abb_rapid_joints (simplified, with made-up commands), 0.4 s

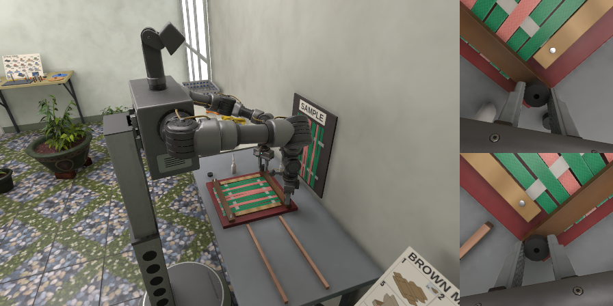R joints 87 9 -134 78 -46 5 -164, 549 -159 62, 0 0 -100, 56 83 0, 31. L joints 68 11 -88 58 -76 -17 162, 575 134 62, 0 0 -100, -45 90 0, 31. Torso joints 930. Base. Camera -61 -970 908, 32 80 -51, 92 -38 -3
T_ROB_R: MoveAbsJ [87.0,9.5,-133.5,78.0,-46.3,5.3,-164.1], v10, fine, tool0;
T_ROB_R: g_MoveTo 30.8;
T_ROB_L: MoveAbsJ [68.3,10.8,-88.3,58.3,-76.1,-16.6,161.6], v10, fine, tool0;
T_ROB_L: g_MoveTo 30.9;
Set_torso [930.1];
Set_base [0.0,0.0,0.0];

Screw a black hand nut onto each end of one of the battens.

T_ROB_R: MoveAbsJ [86.5,9.4,-133.7,77.7,-46.1,5.0,-164.3], v20, fine, tool0;
T_ROB_R: g_MoveTo 21.4;
T_ROB_L: MoveAbsJ [67.8,10.6,-88.6,57.5,-75.6,-16.6,160.9], v20, fine, tool0;
T_ROB_L: g_MoveTo 22.1;
